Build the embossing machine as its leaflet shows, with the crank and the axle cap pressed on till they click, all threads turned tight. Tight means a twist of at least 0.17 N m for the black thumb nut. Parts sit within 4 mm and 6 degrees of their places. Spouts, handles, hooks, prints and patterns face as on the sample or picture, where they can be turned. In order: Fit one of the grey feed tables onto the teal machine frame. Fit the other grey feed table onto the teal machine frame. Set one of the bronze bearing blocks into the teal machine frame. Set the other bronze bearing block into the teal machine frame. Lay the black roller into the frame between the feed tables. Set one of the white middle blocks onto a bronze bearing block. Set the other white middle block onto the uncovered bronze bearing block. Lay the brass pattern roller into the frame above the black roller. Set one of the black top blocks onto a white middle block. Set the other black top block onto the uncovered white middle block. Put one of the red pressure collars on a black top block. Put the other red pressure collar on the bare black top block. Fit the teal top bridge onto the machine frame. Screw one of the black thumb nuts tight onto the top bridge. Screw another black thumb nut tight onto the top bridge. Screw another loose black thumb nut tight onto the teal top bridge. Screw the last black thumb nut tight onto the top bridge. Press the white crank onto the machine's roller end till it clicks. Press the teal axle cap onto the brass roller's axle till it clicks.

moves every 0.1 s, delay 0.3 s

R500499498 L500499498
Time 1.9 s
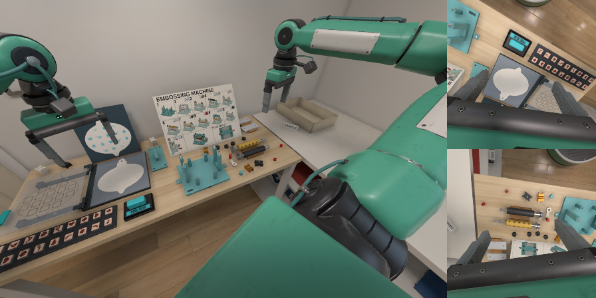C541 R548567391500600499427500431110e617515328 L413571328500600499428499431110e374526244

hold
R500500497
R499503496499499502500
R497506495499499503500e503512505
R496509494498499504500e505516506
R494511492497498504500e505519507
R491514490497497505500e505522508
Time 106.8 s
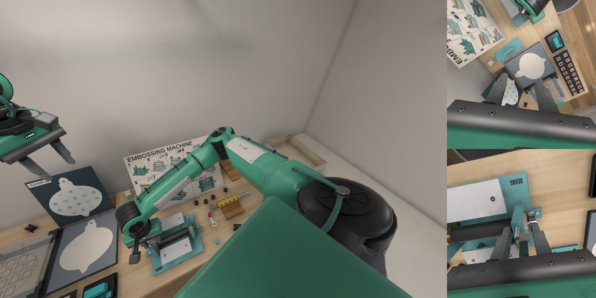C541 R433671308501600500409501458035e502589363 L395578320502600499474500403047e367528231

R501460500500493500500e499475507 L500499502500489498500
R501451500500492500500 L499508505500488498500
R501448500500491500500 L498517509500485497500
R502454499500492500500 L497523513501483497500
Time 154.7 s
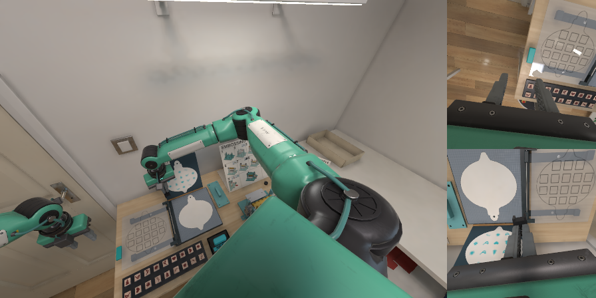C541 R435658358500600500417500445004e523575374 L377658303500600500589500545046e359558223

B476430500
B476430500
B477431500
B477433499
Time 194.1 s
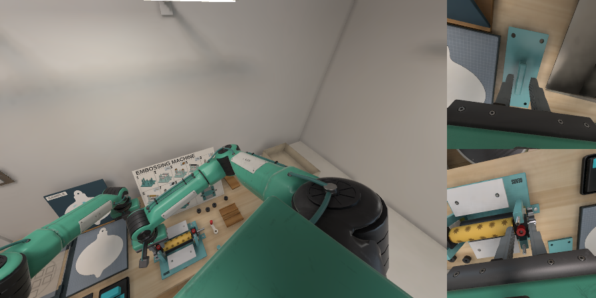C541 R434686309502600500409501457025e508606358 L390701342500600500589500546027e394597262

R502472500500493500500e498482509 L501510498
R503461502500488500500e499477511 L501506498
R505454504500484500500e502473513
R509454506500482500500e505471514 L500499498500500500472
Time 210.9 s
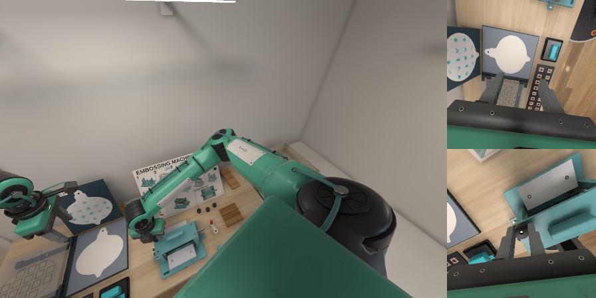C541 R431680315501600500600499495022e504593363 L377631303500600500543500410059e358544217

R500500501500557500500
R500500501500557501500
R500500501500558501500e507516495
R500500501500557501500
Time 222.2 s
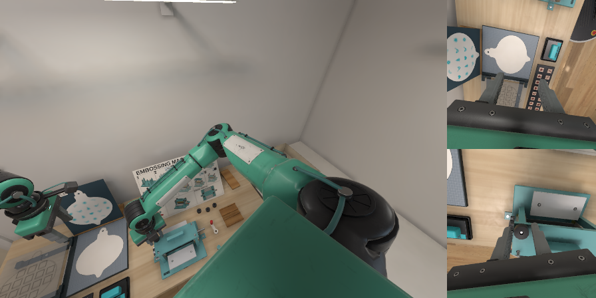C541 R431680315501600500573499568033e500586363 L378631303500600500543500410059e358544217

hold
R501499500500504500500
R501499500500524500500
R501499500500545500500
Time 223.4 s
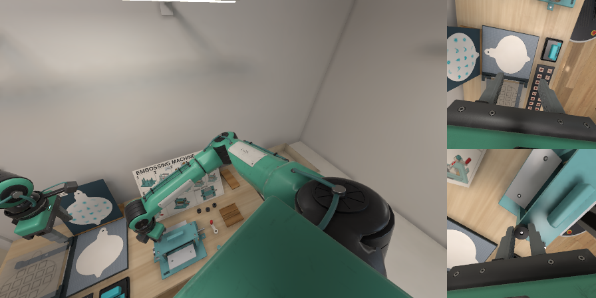C541 R432680315501600500587499450023e506597362 L378631303500600500543500410059e358544217

R499498500500557500500
R499498501500557501500
R499498501500558501500e507516493
R499498501500557501500
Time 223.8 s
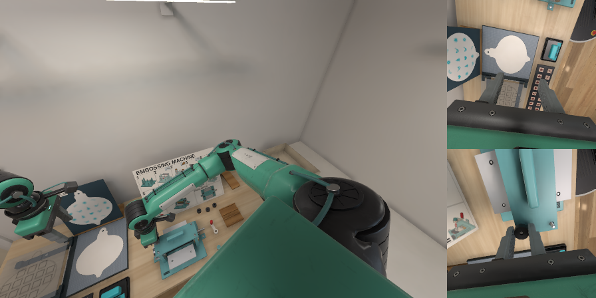C541 R432680315501600500521500402023e509604360 L377631303500600500543500410059e358544217

R499498502500557501500
R499497502500558501500e507518491
R499497502500558501500
R499497502500557501500
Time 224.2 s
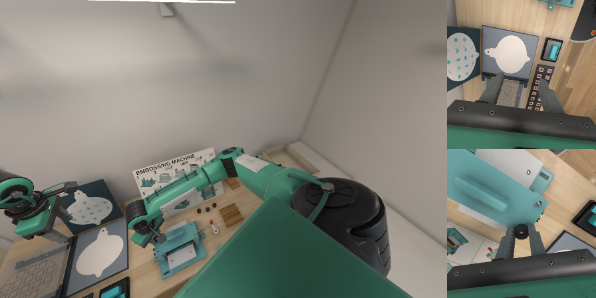C541 R432681315502600500442501419023e513612357 L377631303500600500543500410059e358544218

R499497503500557501500e506518488
R499497503500557501500
R499497503500558501500e505518487
R499497503501554501500
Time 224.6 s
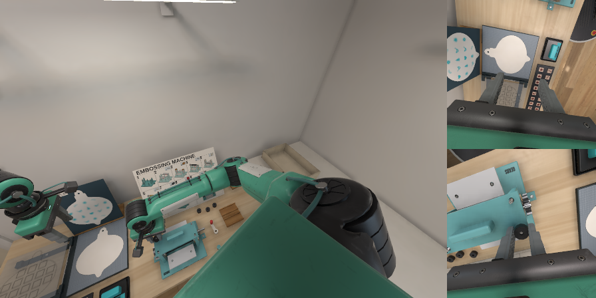C541 R432681314502600499400502499023e516620352 L377631303500600500543500410059e358544218

R499497503501535501500
hold
hold
R499497503501500501500
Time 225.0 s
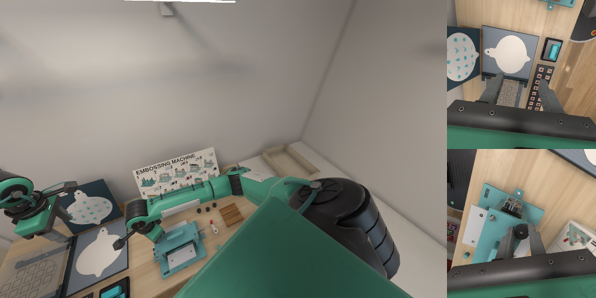C541 R432680314501600499423501564023e518627346 L377630303500600500543500410059e358544218

hold
R499497503501500501510
hold
R500497502
hold
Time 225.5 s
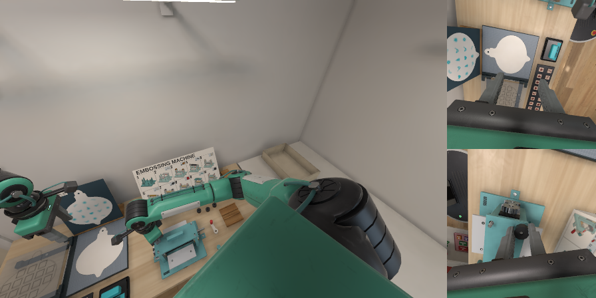C541 R432680315501600500425501566029e518627346 L377630303500600500543500410059e358544218

R501499499500496500500
R501499499500477500500
R501499499500456500500e493482514
R501499499501445500500
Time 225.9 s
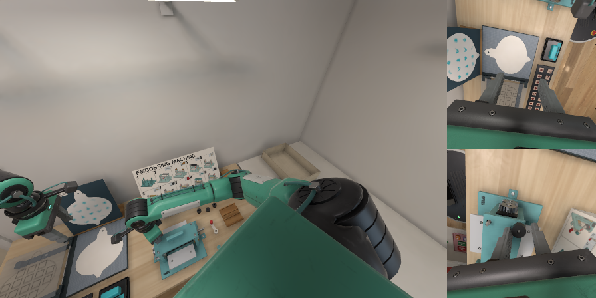C541 R431680315501600500424501564033e518627346 L378631303500600500543500410059e358544217

R502500499501444500500
R502500499500444500500e492479513
R501499499500444500500
R501498499500444500500
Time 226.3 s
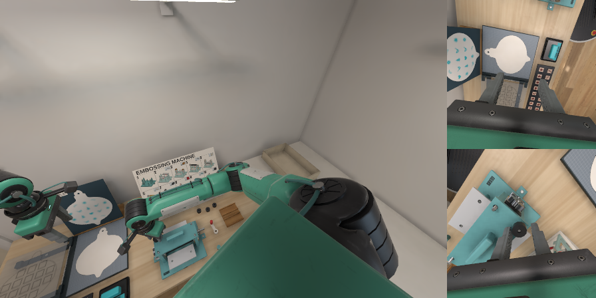C541 R431680315501600500400501499033e516620352 L377631303500600500543500410059e358544217

R502499499500444499500
R501499500501443499500e490480510
R501500499500444500500
R501499499500444500500
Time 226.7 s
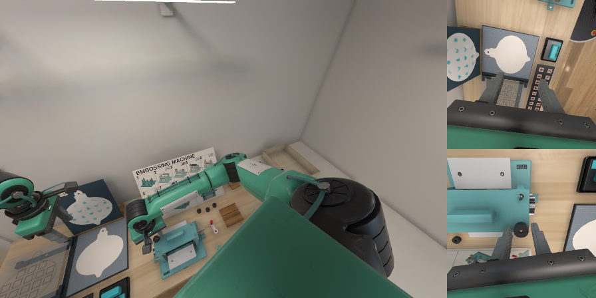C541 R431680315501600500440501420033e513612357 L377631303500600500543500410059e358544217

R501499499500444500500e491481507
R501499499500444500500
R501499499500445500500
R501499499500444500500
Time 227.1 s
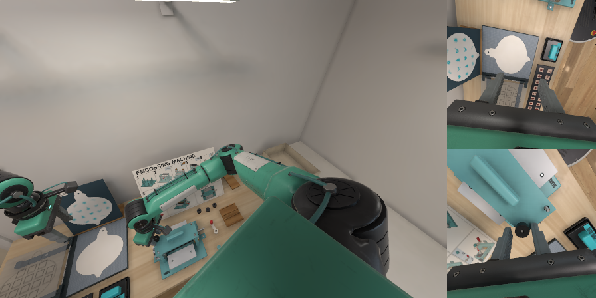C541 R431680315501600500508500400033e509604360 L378631303500600500543500410059e358544217

R502499499501444500500e490483504
R502499499501444500500
R501499499500444500500
R501499500500443500500
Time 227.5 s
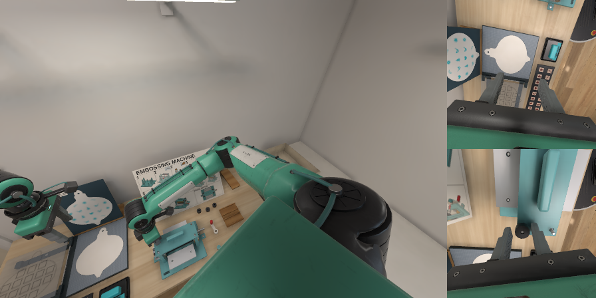C541 R431680315501600500578499437033e506597362 L378631303500600500543500410059e358544217

R501499500500444500500e490484501
R502499500500444500500
R501499499500444500500
R502500499500444500500
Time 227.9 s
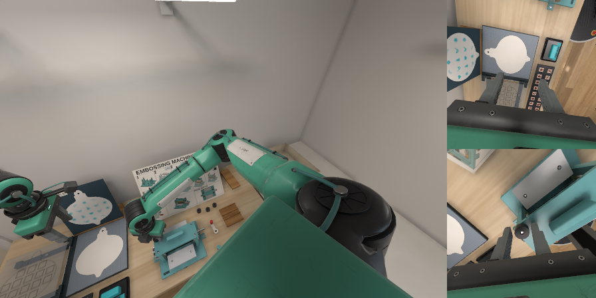C541 R431680315501600500599499514033e503590363 L378631303500600500543500410059e358543217

R501499499500444500500e491486500
R501500499500444500500
R501499500500445500500
R501499500500444500500
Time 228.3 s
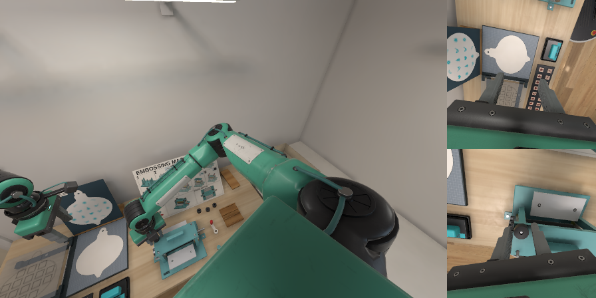C541 R432680315501600500557500582033e499584363 L378631303500600500543500410059e358544217

R501499499500448500500e491488498
R502499499500466500500
R501499500500487500500
hold
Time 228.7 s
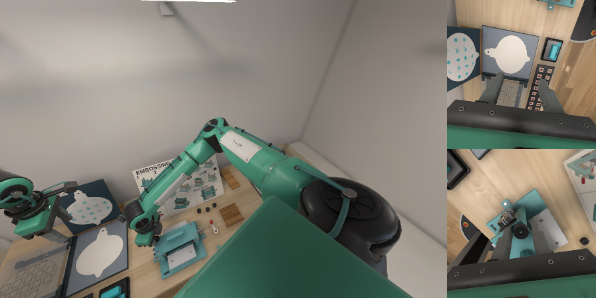C541 R431680315501600500475500597033e496579363 L378631303500600500543500410059e358544217

R501499500500500501467
hold
R501499500500501500500
hold
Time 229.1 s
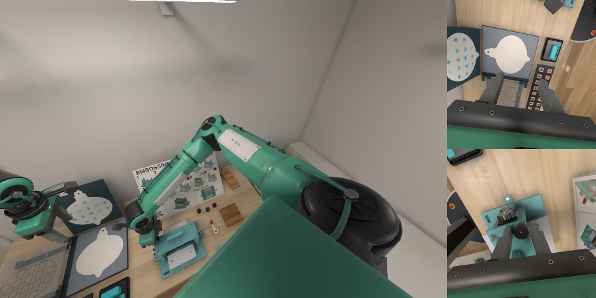C541 R431680315501600500470500595023e496578363 L378631303500600500543500410059e358544217

hold
hold
R501499500500508500500
R501499500500517500500
R501499500500526500500
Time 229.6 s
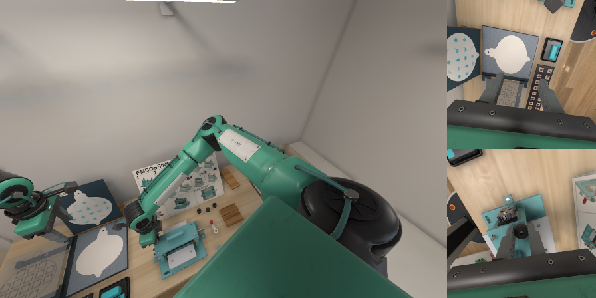C541 R431680315501600500471500596023e496578363 L378631303500600500543500410059e358544217

R501499500500534500500
R501499500500543500500e505510500
R501499500500551500500
R501499500500555500500e506511500
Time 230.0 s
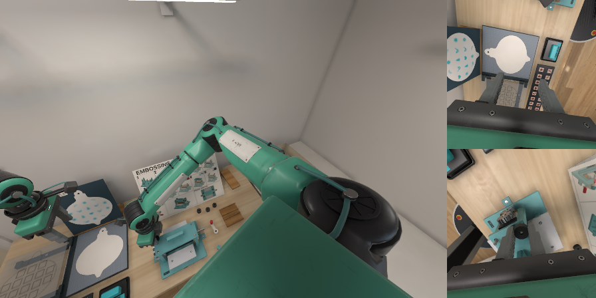C541 R431680315501600500499500600023e497581363 L378631303500600500543500410059e358544217

R501498500500557501500
R501498500500557501500
R501498500500556500500
R501498500500556500500e506514498
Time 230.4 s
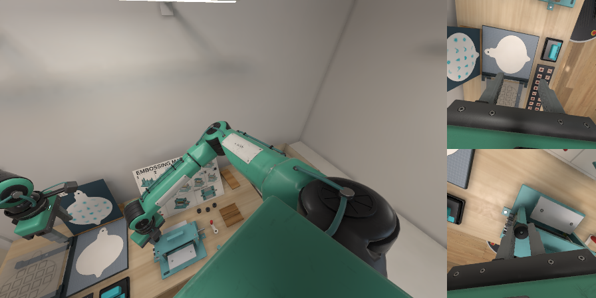C541 R432680315501600500574499567022e500586363 L378631303500600500543500410059e358544217

R500498500500556500500
R500498500500556500500
R500498501500557501500e508514498
R500498501500556501500
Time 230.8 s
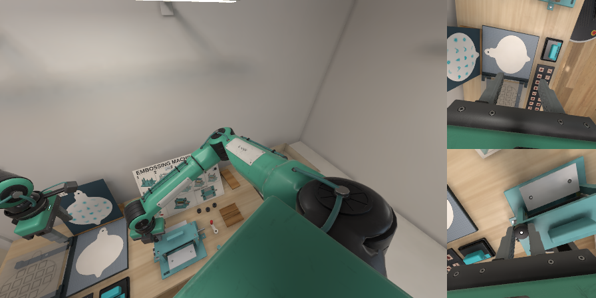C541 R432680315501600500600499492022e503592363 L378631303500600500543500410059e358543217

R500497501500556500500
R500497501500556500500e507515496
R500497501500556501500
R500497501500557501500
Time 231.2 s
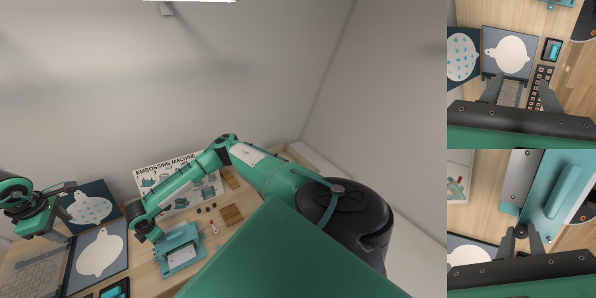C541 R432680315501600500570499429022e507599362 L378630303500600500543500410059e358543217

R500497501500557501500e507515494
R500497501500556501500
R500497501500556501500
R500497501500556501500e506516492
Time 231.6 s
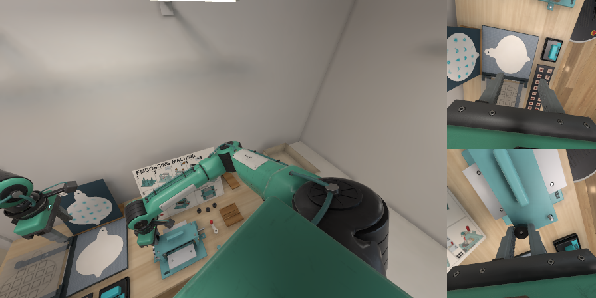C541 R432680315501600500495500400022e511606359 L378630303500600500543500410059e358543217

R500497501500557500500
R500497501500557500500
R500496501500558501500e506518489
R500496501500559501500e506518489
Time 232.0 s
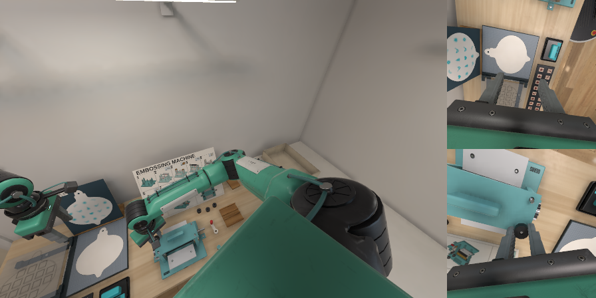C541 R432681315501600500419501442022e514613356 L378631303500600500543500410059e358544217

R500496499499558501500e505519487
R499497498499558501500e505520485
R498497498500554501500
R497497497500535501500
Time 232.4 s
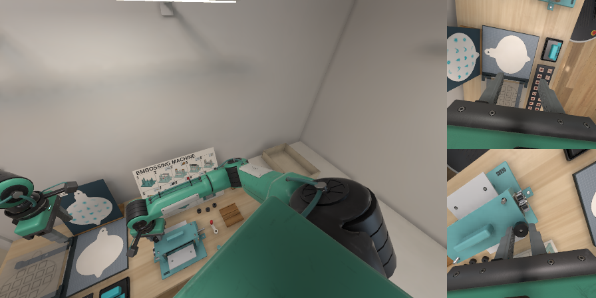C541 R432680315502600500402501520024e517621351 L378631303500600500543500410059e358543217

hold
R494497496499504502500
hold
R494497496499502502510
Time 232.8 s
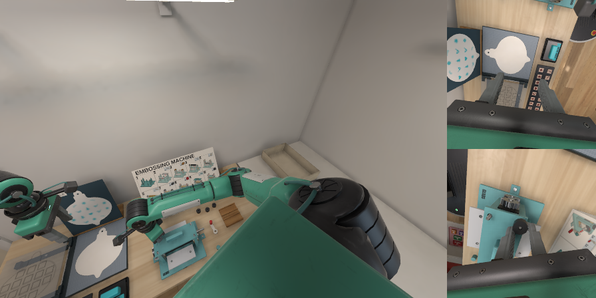C541 R432680316503600501423502564024e518626347 L377630303500600500543500410059e357544217

hold
hold
hold
R500499498500497501500
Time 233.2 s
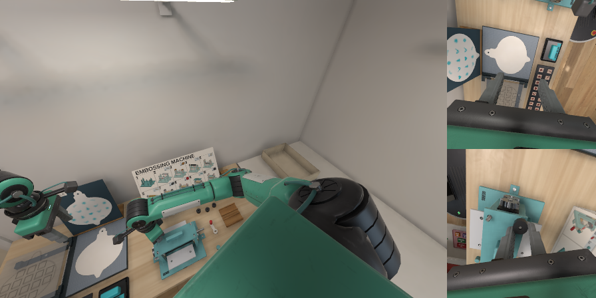C541 R431680315502600500424501565034e518626346 L377631303500600500543500410059e358544217

R501500499500480501500
R501500499500461500500e494484512
R501499499500451500500
R501499499500450500500
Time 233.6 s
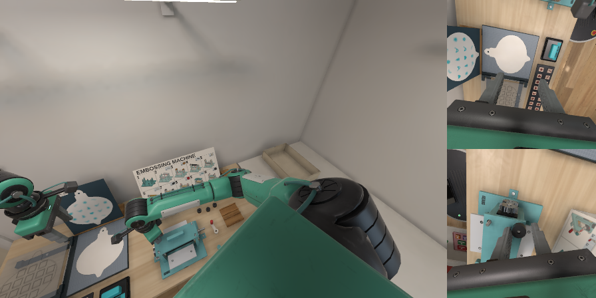C541 R431680315501600500418501557034e518626347 L377631303500600500543500410059e358544218

R502500499500450500500
R502499499501450500500e492481512
R502499499500450500500
R501499499500450500500
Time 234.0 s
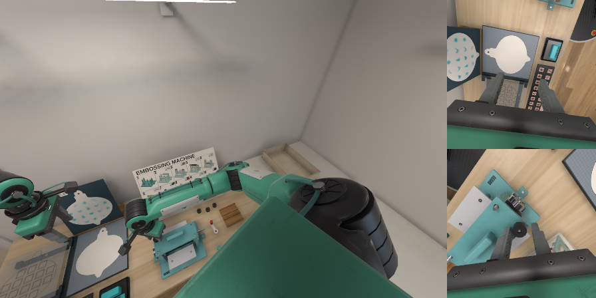C541 R431680315501600500400501498034e516618353 L377631303500600500543500410059e358544217

R501499500500450500500
R501499499500449500500e491482508
R501499499501450500500
R501499499501450500500
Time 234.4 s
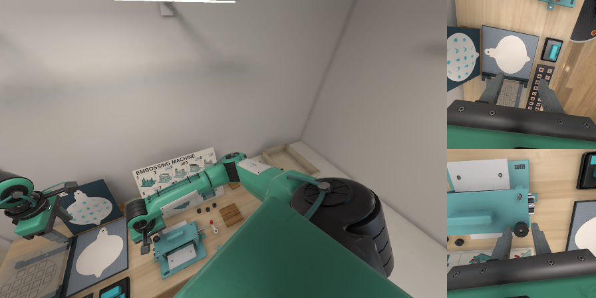C541 R431680315500600500434500425034e513611357 L378631303500600500543500410059e358544217

R501499499500450499500
R502499500500453499500e491483506
R501495500500469500500
R502489500500484500500
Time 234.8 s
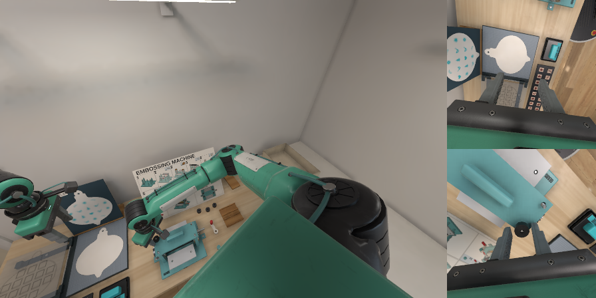C541 R432680315501600500492500400034e510604360 L378631303500600500543500410059e358544217

R503482501500491500500
R505478504500489500500
R510482510500486500500
R515488516500484500500
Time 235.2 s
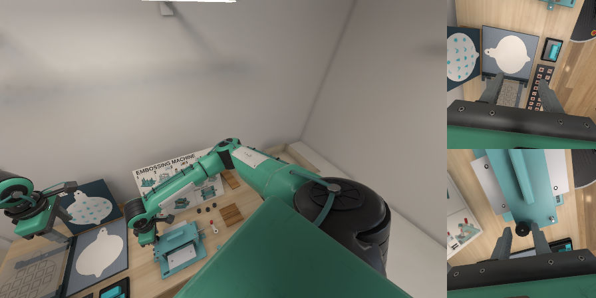C541 R432677315501600500532500405034e509599362 L378631303500600500543500410059e358543217

R520497521500482500500
R522503526500482500514
R525508529500482500500
R526510529500482500500
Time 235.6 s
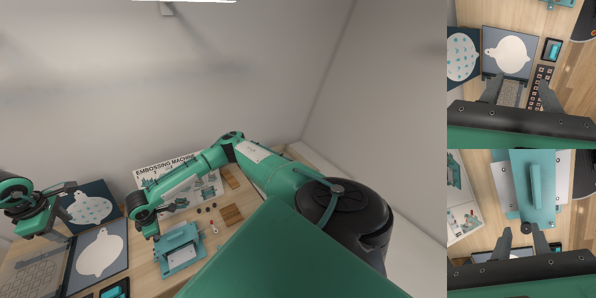C541 R436671320501600500551499414034e515593367 L378631303500600500543500410059e358544217

R526512529500482500500e526491508
R526512529500482500500
R526512530500482500500
R526513530501482500500
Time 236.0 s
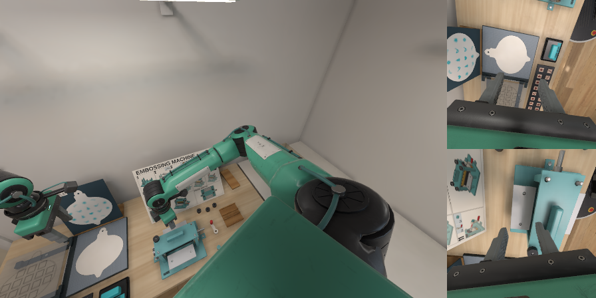C541 R447675334501600500574499433048e527590371 L377631303500600500543500410059e358544217

R524514529501482500500
R524517528500482500500
R522521526500482499500
R521524524500482500500
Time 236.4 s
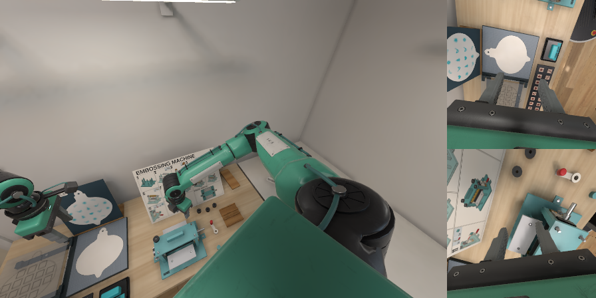C541 R458681347501600500589499455048e538588373 L377631303500600500543500410059e358544217

R517528518500483500500
R513531514501485500500e499508498
R506528508501489500500e493510497
R503521503500493500500e492509497
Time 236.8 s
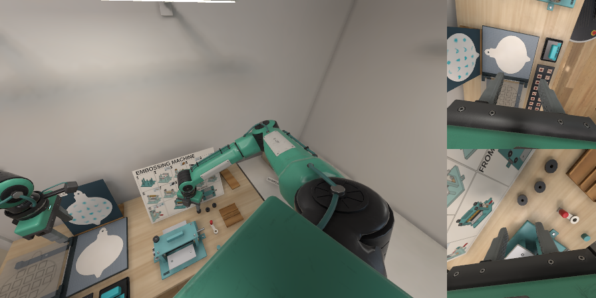C541 R466692357501600499598499479048e545589372 L377631303500600500543500410059e358544217

R501513500500497500500
R500507499
R500502499501499500500
hold
